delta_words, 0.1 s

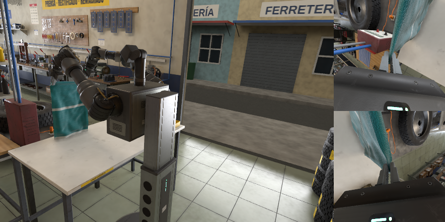R -657 296 1688, -47 83 30, -70 -56 45, 7. L -797 294 1472, -47 83 30, 70 56 -45, 7. Base. Camera 757, 2 29 96, 100 -7 0

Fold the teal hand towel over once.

R right 21 down 25 near 13 tipnear 1 tipright 1 open 1 L right 21 down 26 near 14 tipright 1 open 1 B500500500
